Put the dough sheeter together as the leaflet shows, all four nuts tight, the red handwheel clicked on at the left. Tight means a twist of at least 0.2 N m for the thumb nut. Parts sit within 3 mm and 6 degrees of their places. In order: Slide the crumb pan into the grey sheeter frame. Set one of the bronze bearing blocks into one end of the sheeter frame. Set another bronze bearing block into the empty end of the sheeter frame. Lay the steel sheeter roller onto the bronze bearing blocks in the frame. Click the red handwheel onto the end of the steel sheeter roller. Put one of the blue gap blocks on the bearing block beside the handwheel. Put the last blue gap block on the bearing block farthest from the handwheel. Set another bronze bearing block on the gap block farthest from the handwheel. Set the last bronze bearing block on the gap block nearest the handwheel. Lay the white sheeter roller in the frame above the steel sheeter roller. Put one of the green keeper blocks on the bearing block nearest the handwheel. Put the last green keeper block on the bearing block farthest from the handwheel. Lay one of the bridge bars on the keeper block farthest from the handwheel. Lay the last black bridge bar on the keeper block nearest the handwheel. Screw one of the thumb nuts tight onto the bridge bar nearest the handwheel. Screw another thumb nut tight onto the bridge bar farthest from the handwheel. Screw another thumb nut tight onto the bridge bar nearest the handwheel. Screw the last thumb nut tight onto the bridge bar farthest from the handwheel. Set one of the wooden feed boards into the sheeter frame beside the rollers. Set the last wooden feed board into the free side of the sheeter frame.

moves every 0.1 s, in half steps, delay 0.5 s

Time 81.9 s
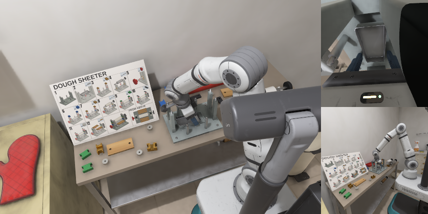C549 R514731425531595509472500596067e542611371

R482498495494500522500
R482498495494500522500
R481498492494500520500
R480500494495500516500
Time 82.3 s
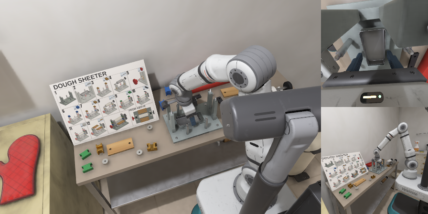C549 R510729424516599504472501596067e546609369

R488500497495500510500
hold
hold
R500508500
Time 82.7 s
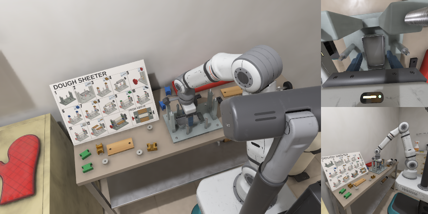C549 R506728423500600500472500596067e549608368

R500514500
R500516500500498502500
R500514500
R500510502
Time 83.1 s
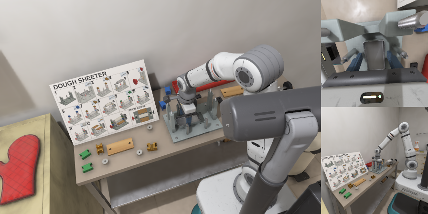C549 R504728422492600497472501596067e549608368

hold
hold
R500500498502500500460
R500500498500500500460
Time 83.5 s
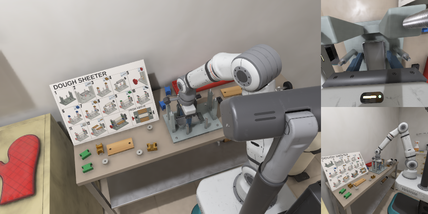C549 R504731422492600496471501596067e548609369

R500498500500500500460
R500500502500500500460
R500500500500500500490
R500500498500500500490
